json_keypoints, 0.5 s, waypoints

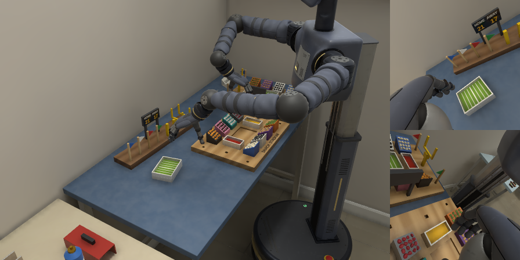R 345 -167 187, 1 -1 -100, -99 11 -1, 50, tips 15 14 124, 21 80 125, 4 79 125, -12 80 122, -28 83 110. L 608 198 197, -1 0 -100, -91 41 1, 96, tips 16 12 123, 22 -106 124, 4 -106 126, -12 -107 122, -28 -105 102. Base. Camera 622 1395 976, -3 -85 -53, -100 6 -3
{"right": {"points": [344.3, -165.3, 307.0, 380.4, -170.3, 187.3, 310.3, -162.9, 186.7], "thumb": [15.5, 14.1, 124.4], "index": [21.1, 79.7, 125.5], "middle": [4.1, 79.3, 125.0], "ring": [-12.5, 80.3, 121.7], "little": [-28.1, 82.6, 109.5]}, "left": {"points": [608.9, 198.7, 316.8, 554.9, 222.2, 197.2, 660.6, 174.5, 196.3], "thumb": [15.6, 11.9, 123.1], "index": [21.5, -105.9, 124.2], "middle": [4.3, -105.9, 125.5], "ring": [-12.4, -106.9, 121.8], "little": [-27.7, -104.6, 102.0]}, "base": [0.0, 0.0, 0.000]}

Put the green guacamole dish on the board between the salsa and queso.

{"right": {"points": [381.3, -170.1, 338.3, 407.7, -195.3, 218.6, 355.2, -147.8, 218.0], "thumb": [15.6, 14.7, 124.5], "index": [21.1, 79.4, 125.5], "middle": [4.2, 79.5, 125.0], "ring": [-12.5, 79.9, 121.7], "little": [-28.0, 82.7, 109.5]}, "left": {"points": [693.9, 149.5, 256.8, 640.7, 171.4, 136.6, 748.0, 127.4, 137.0], "thumb": [15.6, 12.1, 123.4], "index": [21.4, -105.9, 124.3], "middle": [4.4, -106.0, 125.5], "ring": [-12.3, -106.0, 121.9], "little": [-27.6, -104.1, 102.5]}}
